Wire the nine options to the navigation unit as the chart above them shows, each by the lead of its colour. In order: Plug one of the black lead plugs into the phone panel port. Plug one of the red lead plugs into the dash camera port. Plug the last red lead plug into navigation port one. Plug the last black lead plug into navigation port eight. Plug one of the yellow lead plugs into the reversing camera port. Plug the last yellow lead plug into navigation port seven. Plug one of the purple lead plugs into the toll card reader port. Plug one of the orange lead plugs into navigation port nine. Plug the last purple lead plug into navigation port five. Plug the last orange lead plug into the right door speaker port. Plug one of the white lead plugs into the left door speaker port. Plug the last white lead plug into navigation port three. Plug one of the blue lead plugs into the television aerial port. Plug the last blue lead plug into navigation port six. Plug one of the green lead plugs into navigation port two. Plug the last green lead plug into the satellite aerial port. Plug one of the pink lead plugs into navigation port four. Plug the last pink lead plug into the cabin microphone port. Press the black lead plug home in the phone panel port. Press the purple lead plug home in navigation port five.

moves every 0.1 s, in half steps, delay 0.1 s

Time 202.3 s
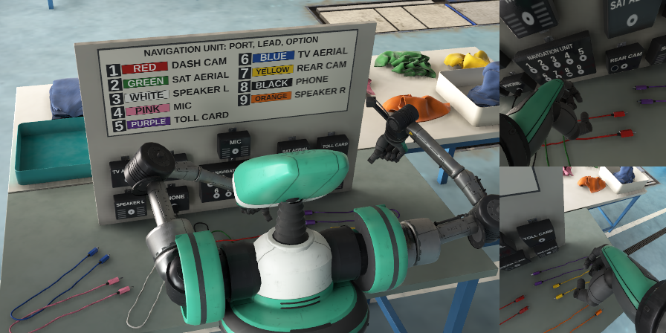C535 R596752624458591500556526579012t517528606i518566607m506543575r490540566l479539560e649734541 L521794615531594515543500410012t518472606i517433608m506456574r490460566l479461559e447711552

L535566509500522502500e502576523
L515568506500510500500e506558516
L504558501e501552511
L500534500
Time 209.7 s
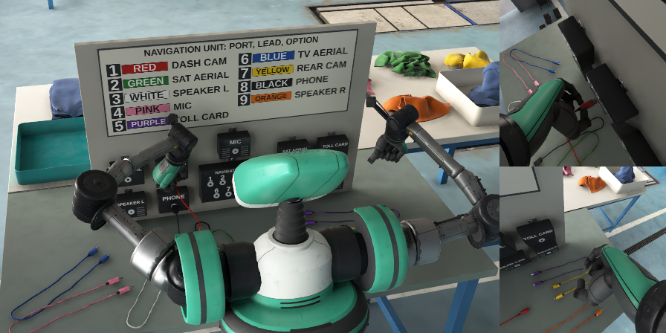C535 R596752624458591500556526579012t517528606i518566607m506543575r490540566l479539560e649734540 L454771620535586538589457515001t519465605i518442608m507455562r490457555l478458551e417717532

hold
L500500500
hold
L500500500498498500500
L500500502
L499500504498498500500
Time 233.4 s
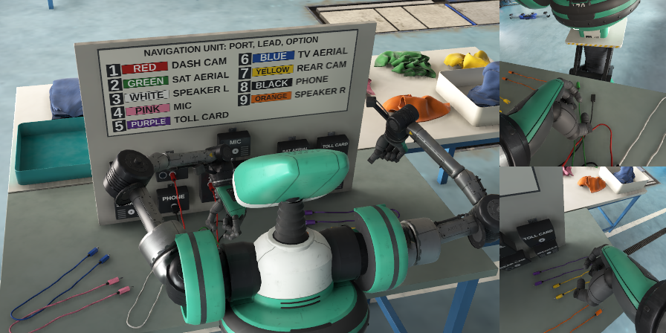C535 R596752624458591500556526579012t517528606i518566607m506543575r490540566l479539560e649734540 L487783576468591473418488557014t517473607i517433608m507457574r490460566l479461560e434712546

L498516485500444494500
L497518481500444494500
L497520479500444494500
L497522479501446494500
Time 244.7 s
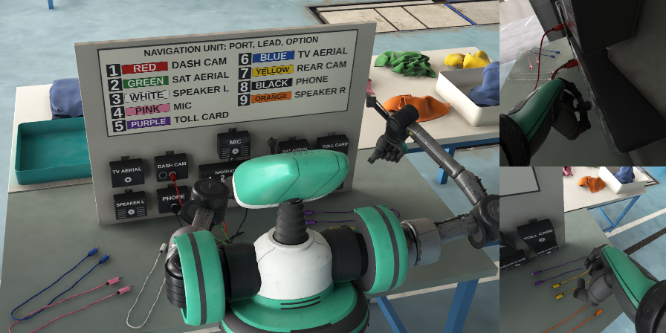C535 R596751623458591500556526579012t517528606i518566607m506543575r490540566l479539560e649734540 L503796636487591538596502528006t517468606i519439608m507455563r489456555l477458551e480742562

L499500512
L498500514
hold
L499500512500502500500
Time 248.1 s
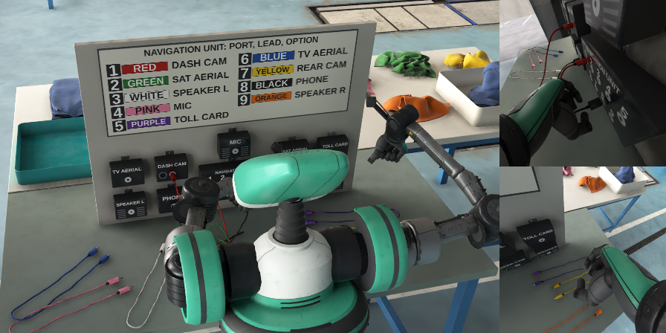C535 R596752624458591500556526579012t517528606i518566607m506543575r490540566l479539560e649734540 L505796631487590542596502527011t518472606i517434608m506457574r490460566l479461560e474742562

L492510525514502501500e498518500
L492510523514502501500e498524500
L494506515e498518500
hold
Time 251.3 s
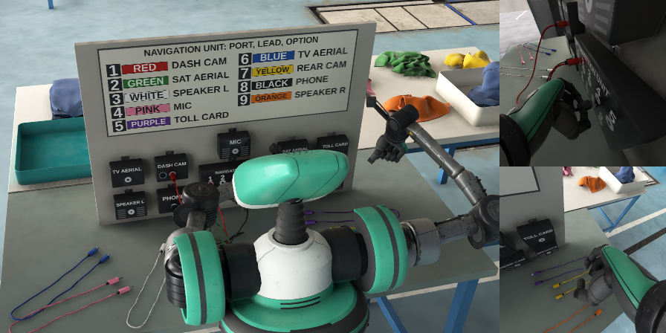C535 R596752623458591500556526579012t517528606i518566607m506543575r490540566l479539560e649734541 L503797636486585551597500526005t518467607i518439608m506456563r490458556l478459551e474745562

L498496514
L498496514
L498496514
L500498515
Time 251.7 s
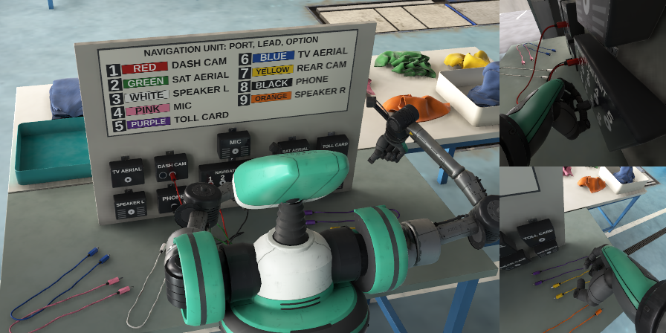C535 R596751623458591500556526579012t517528606i518566607m506543575r490540566l479539560e649734541 L503797637486585551596500526005t517467606i518439608m506456563r490458556l478459551e475745562

L500498516
hold
L498498516
L498498516
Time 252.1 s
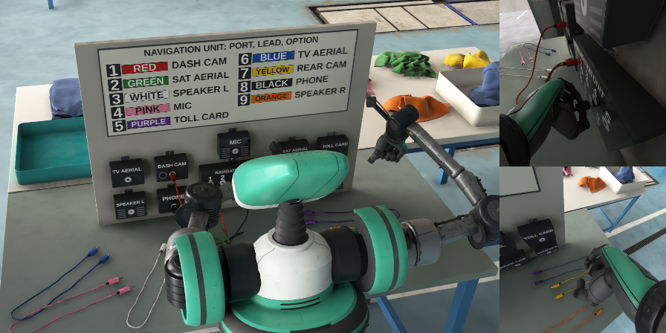C535 R595751623458591500556526579012t517528606i518566607m506543575r490540566l479539560e649734541 L503797637486585551596500526004t516466606i518438608m506456563r490458556l478459551e476745562

L500498516
L500498516
L500498516
L500498516
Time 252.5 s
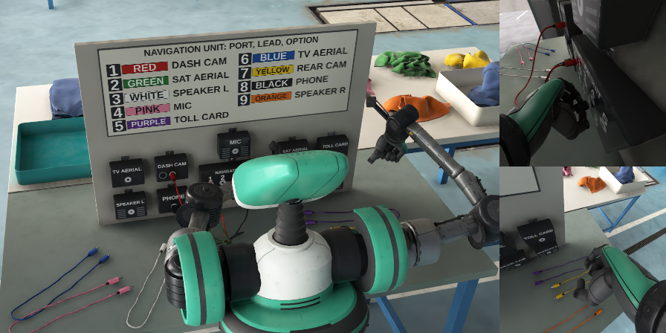C535 R595751623458591500556526579012t517528606i518566607m506543575r490540566l479539560e649734541 L503797638486585551596500527004t515466606i518438608m506456563r490458556l478459551e477745562

hold
hold
hold
L500498516
hold
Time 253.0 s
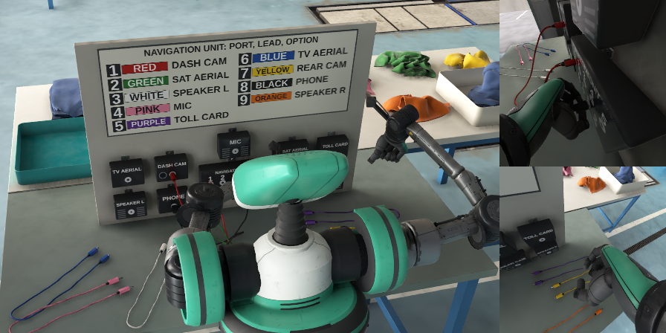C535 R595751623458591500556526579012t517528606i518566607m506543575r490540566l479539560e649734541 L503797639486585551596500527004t515466606i518438608m506456563r490458556l478459551e477745562

L499498518
L499498518
L499498518
hold
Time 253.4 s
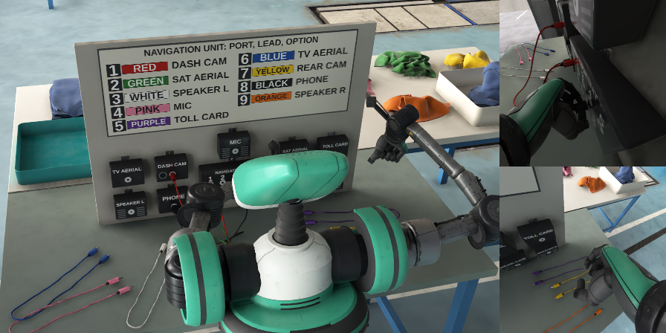C535 R595751623458591500556526579012t517528606i518566607m506543575r490540566l479539560e649734541 L503797639486585551596500527004t515466605i518438608m506456563r490458556l478459551e477745562

hold
L502498517
hold
hold
L501498511
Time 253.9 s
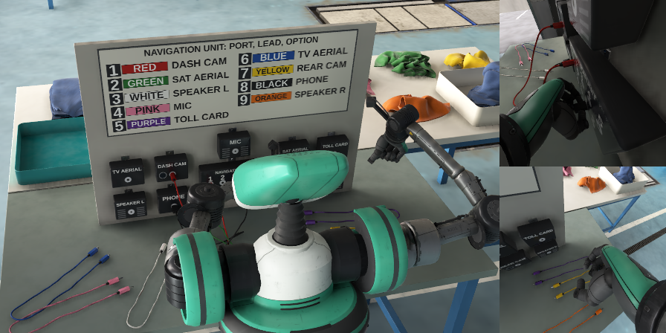C535 R595751623458591500556526579012t517528606i518566607m506543575r490540566l479539560e649734541 L503797640486585551596500527004t514465605i518438609m506455563r490458556l478459551e478745562

L501500504
L502500499
L503500495t505482490m500499500r500499500l500499500
L503500495t504487494i503516491m500500502r500500501l500500501
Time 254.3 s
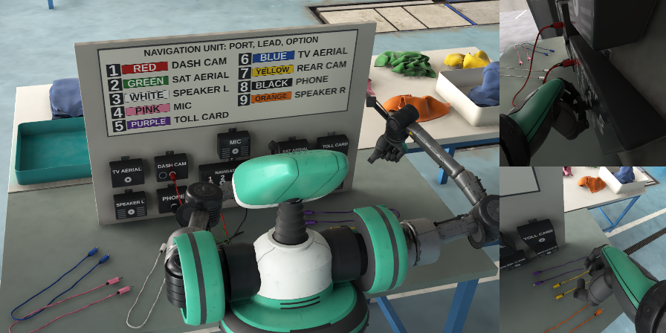C535 R596752624458591500556526579012t517528606i518566607m506543575r490540566l479539560e649734541 L502797639486585551597500526004t515466605i518438609m506455563r490458556l478459551e476745562

Lt502498499i501505496m500501507r500501506l500501503
Lt502505501i500497499m500500508l500501505
Lt501507501i499495499m500500506l501501504
Lt501507501r500500503
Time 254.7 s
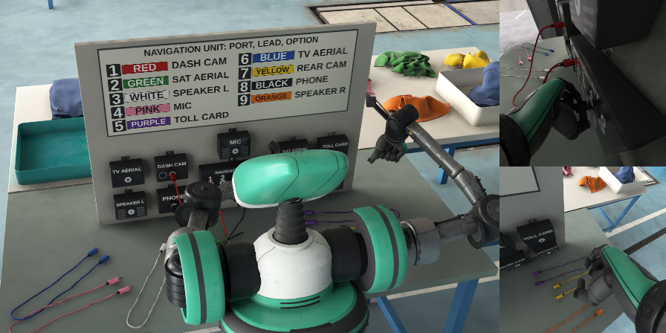C535 R596752624458591500556526579012t517528606i518566607m506543575r490540566l479539560e649734541 L503797639486585551597500526005t517467606i518437608m506456569r490459561l478460554e476745562

Lt500503500i500497500m500500504r500500504l500500502
Li500499500m500500504r500500505l500500502
L499500496t500499500i500501500m500500504r500500505
L503498478m500500504r500500505l501500501
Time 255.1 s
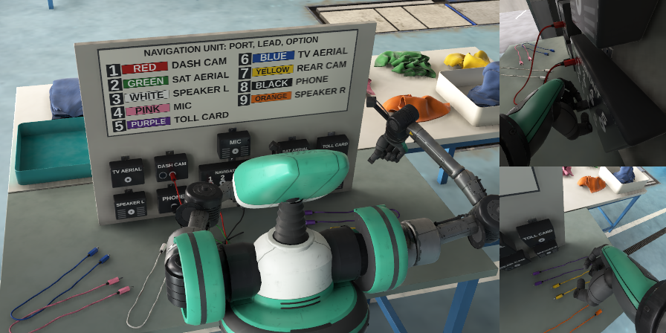C535 R596752624458591500556526579012t517528606i518566607m506543575r490540566l479539560e649734541 L503797639486585551597500526014t517473606i517433608m506456573r490459565l478460558e476745562

L507494465
L507494473m500501500r500500501l500501501
Lm500500498r500500499l500501501
Lm500500498r500500498
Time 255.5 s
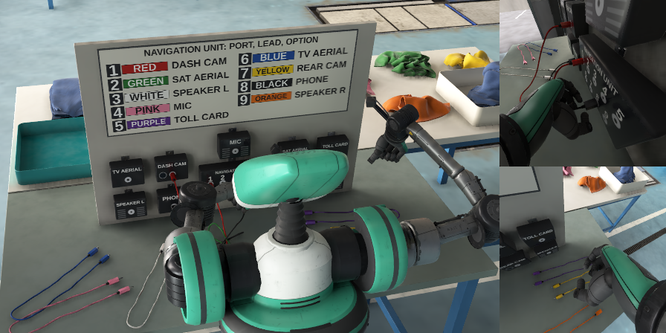C535 R596752624458591500556526579012t517528606i518566607m506543575r490540566l479539560e649734541 L504796633487585551597500526012t518472607i517434608m506456577r490459570l479460559e472745562

L500500500r500500498
R498502500500498500500 L501498496r500500498
R494520499502490499500 L507488473r500500498
R488542499505478495500 L513476448
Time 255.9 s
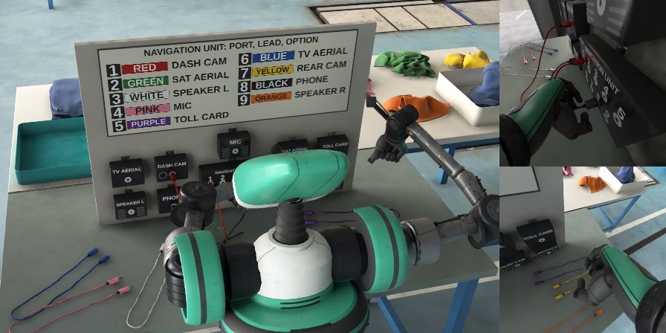C535 R595752624458591499555526579012t517528606i518566607m506543575r490540566l479539560e649734541 L504796633486585551597500526012t517472607i517434608m506456575r490459567l478461559e472745562

R482564499510466494500 L520466431e473466499
R477578500514458493500 L520462421500500500500e481436501
R475586500516454494500 L519460416500502500500e482422498
R476588498516452494500 L513460415497506497500e479426495
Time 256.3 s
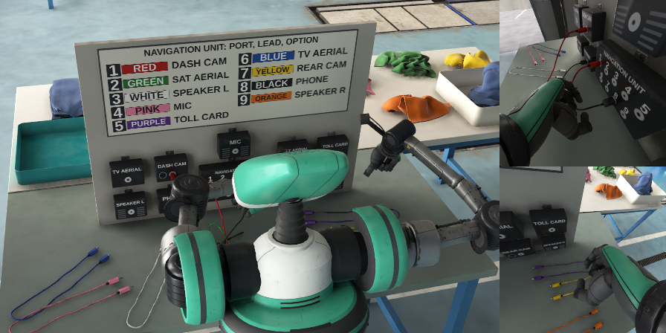C535 R592764624462593496537519591012t517528606i518566607m506543575r490540566l479539560e651737536 L508790620487585552597500525012t517472607i517434608m506456575r490460566l478461559e467738562

R474586497516452496500 L506450411494516492500e461412484
R474588497517452498500 L491442407491526487500e439396470
R474588496516456500500 L458440413491532487500e416382448
R479590495515462500500 L427450424488532489500e386404430
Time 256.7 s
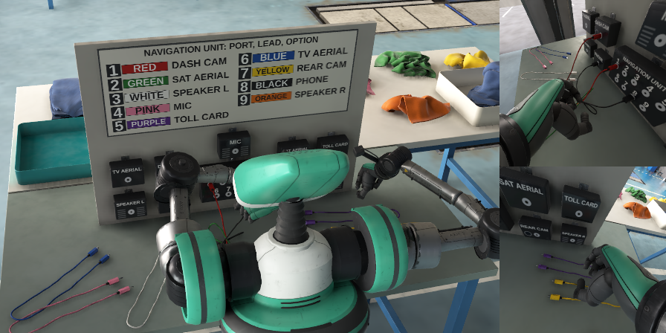C535 R587783623467594494503507600012t517528606i518566607m506543575r490540566l479539560e652739532 L510780601497586551599495514012t517472607i517434608m506456575r490460566l478461559e459719559

R484586496510474501500 L399460441490524491500
R490584498504488501500 L383476458491516494500
R496570499502496500500 L376482467493512494500
R500552500 L376482469495512497500
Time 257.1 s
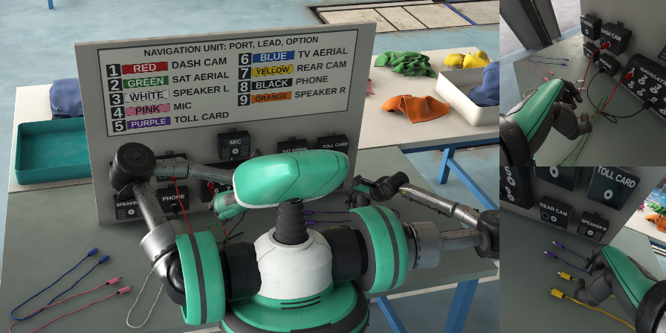C535 R584801622468595494484501599012t517528606i518566607m506543575r490540566l479539560e652739533 L491772588511588546599489496012t517472607i517434608m506456575r490460566l478461559e434706543

R502528500 L376482467495512497500
L376482467495512497500
L376480469495512497500e420552350
L377480471495512497500
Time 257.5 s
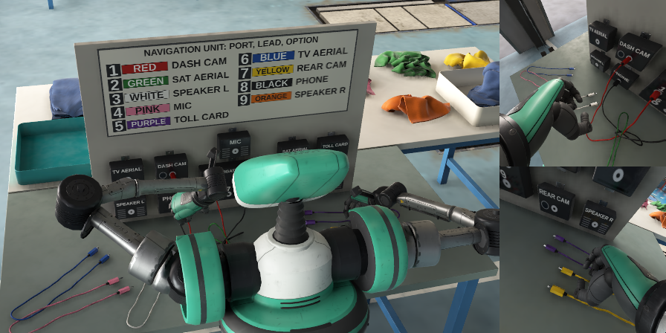C535 R584808622468595495483500599012t517528606i518566607m506543575r490540566l479539560e651739535 L468769583518589542598485488012t517472607i517434608m506456575r490460566l478461559e409713516

R500500500 L378478475495514497500
L377476479493516496500
L375472487493518496500
L376470493493522496500
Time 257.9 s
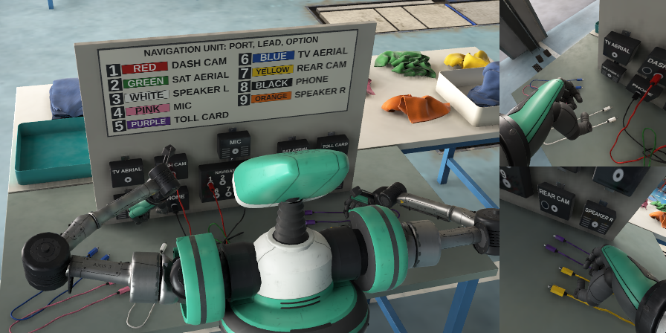C535 R584808622468595495483500599012t517528606i518566607m506543575r490540566l479539560e651739535 L439763576526590535596481477012t517472607i517434608m506456575r490460566l478461559e400728486

L381468499491524496500
L390468501491522496500
L411474502492518498500
L438482501496514499500
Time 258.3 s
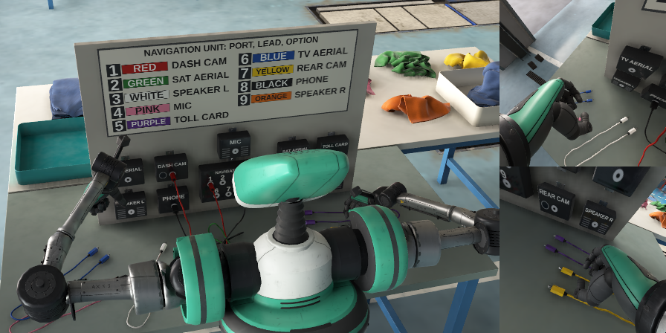C535 R584808622468595495483500599012t517528606i518566607m506543575r490540566l479539560e651739535 L415757575535590525590475464012t517472607i517434608m506456575r490460566l478461559e401736475

L469490500
L490494499
hold
hold
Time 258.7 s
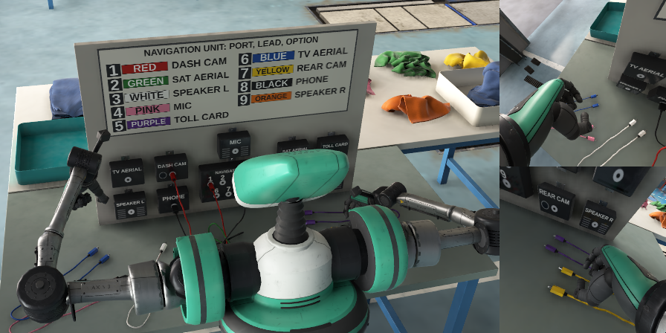C535 R584808622468595495483500599012t517528606i518566607m506543575r490540566l479539560e651739535 L406754575537590521587474458012t517472607i517434608m506456575r490460566l478461559e401736475

R500518502
R499534504 L500500500
R493536502
R490528499
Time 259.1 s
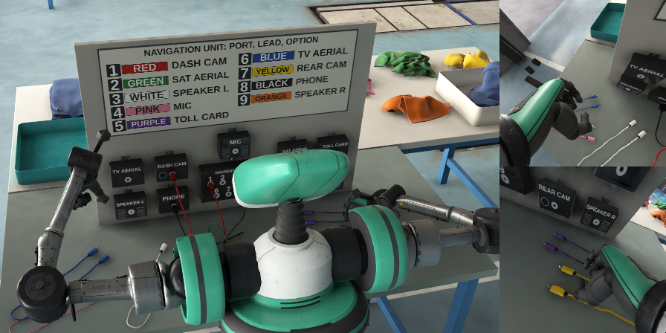C535 R584812623468595495483500599012t517528606i518566607m506543575r490540566l479539560e651739536 L406754575537591521587474459012t517472607i517434608m506456575r490460566l478461559e401736475

R480516497
R476506496
R474502496
R478504497
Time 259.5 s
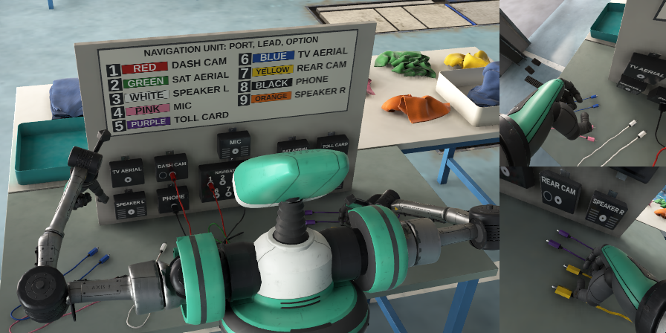C535 R580816622468595495483500599012t517528606i518566607m506543575r490540566l479539560e650740540 L406754575537591521587474459012t517472607i517434608m506456575r490460566l478461559e401736475

R488504499
hold
hold
hold
